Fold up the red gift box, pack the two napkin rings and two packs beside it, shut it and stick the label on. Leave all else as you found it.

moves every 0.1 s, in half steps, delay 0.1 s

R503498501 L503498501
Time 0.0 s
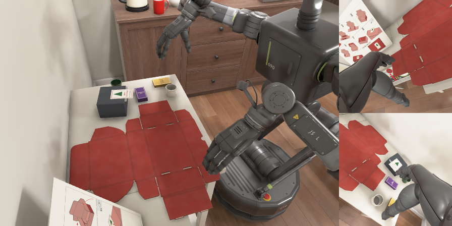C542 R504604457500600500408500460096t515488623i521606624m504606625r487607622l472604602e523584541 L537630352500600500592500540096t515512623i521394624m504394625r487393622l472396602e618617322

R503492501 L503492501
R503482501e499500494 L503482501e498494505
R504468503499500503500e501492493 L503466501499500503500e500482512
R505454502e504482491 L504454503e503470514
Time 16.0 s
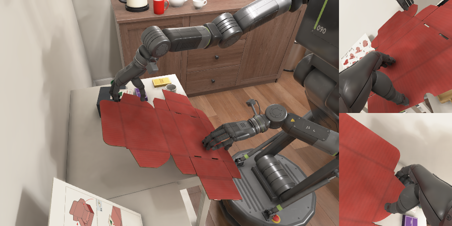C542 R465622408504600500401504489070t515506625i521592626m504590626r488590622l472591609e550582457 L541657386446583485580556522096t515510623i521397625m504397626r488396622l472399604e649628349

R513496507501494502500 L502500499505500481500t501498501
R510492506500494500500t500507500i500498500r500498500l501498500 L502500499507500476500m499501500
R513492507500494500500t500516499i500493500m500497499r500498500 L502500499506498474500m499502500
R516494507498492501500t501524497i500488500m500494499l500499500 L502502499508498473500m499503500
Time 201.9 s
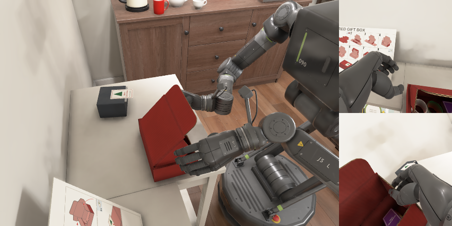C542 R495633410420513441440478577000t520542622i521555624m502551625r488547619l472552609e572645492 L507612347441573534573530562041t515481624i521425626m504425625r487424621l473422609e615609301

L475458537483522473500t500504501i500496500m500496500r500496500l500496500
L476456539481522474500t500502500i500498500m500498500r500498500l500499500
L475462546481522474500t500504500i500496500m500497500r500497500l500497500
L472466557485520477500t501501500i500499500m500499500r500499500l500499500
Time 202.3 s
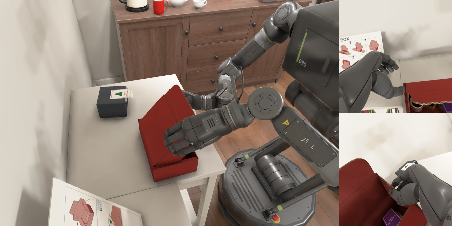C542 R495633410420513441440478577000t520542622i521555624m502552625r488547619l472552609e572645492 L503605354461586532586522547049t514485625i521421626m504421626r487421621l473419609e601600305

L470478578487518480500t501503500i500498500m500498500r500497500l500497500e423460550
L470486597489514485500m500498500e421466560
L471494608490512487500t500503500i500498500m500498500l500498500
L472496610490510487500i500498500m500498500r501499500
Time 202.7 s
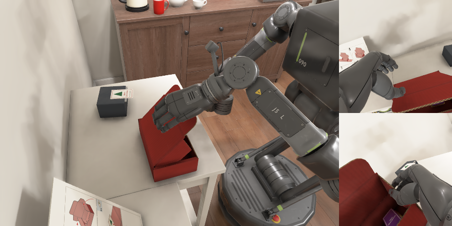C542 R495634410420513441440478576000t520542622i521555624m502552625r488547619l472552609e572645492 L498602369473592529592515537053t515487625i521419626m504419626r487418621l473416609e589594313

L474496609491510489500r501498500l500499500
L478498597492508490500
L494508572494506494500r500499500
L511516544498504497500
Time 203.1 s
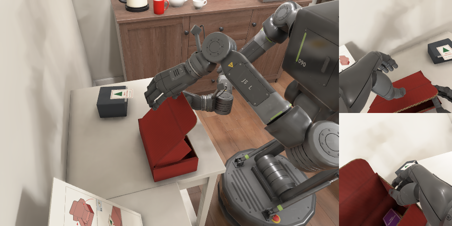C542 R495634410421513441439478576000t519541622i521555624m502552625r488547619l472552609e572646492 L493603390483596524595509529056t515489625i521418626m504418625r488416621l473415609e574589331

Rt491526486m503488493 L514514517
L509506504500500500500
hold
hold
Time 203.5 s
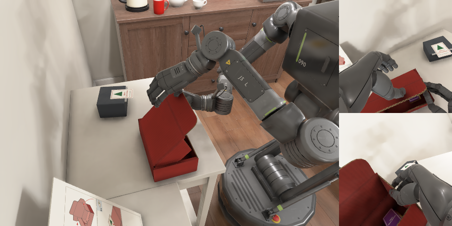C542 R495633410421513441439478576000t519541622i521555624m501551625r488547619l472552609e572646492 L495605393484596524595509529056t515489625i521418626m504418625r488416621l473415609e574591332

hold
L511506503
L521516504497500499500
L524522507495500498500e505504493
L523524508492500498500
